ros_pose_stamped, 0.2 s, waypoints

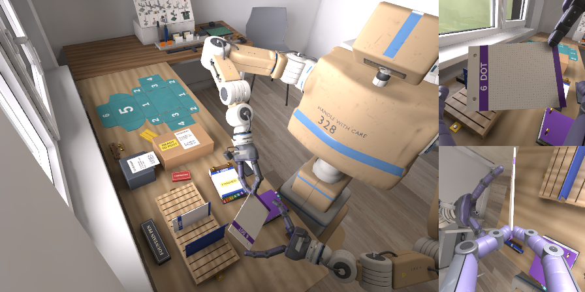R 438 -104 247, 34 63 -70, 6 -76 -65, 0, tips 0 -7 145, 0 5 146. L 485 -22 198, 19 -96 -20, -96 -22 16, 126, tips 0 90 135, 0 -90 137. Base. Camera 861 111 914, -52 -45 -72, -70 71 7
right_pose: {position: {x: 0.4380, y: -0.1039, z: 0.2469}, orientation: {x: -0.921, y: 0.032, z: -0.171, w: 0.348}}
right_gripper: {position: 0.0000}
right_thumb: {thumb_x: 0.0000, thumb_y: -0.0069, thumb_z: 0.1450}
right_index: {index_x: 0.0000, index_y: 0.0053, index_z: 0.1456}
left_pose: {position: {x: 0.4854, y: -0.0218, z: 0.1982}, orientation: {x: 0.636, y: -0.442, z: 0.455, w: 0.439}}
left_gripper: {position: 0.1261}
left_thumb: {thumb_x: 0.0000, thumb_y: 0.0904, thumb_z: 0.1353}
left_index: {index_x: 0.0000, index_y: -0.0899, index_z: 0.1366}
base: {forward: 0.0000, left: 0.0000, turn_left: 0.000}

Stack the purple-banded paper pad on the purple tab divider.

right_pose: {position: {x: 0.4384, y: -0.1037, z: 0.2467}, orientation: {x: -0.921, y: 0.031, z: -0.172, w: 0.349}}
right_thumb: {thumb_x: 0.0000, thumb_y: 0.0195, thumb_z: 0.1280}
right_index: {index_x: 0.0000, index_y: -0.0306, index_z: 0.1181}
left_pose: {position: {x: 0.4865, y: -0.0315, z: 0.1956}, orientation: {x: 0.638, y: -0.443, z: 0.445, w: 0.445}}
left_thumb: {thumb_x: 0.0000, thumb_y: 0.0912, thumb_z: 0.1348}
left_index: {index_x: 0.0000, index_y: -0.0901, index_z: 0.1365}
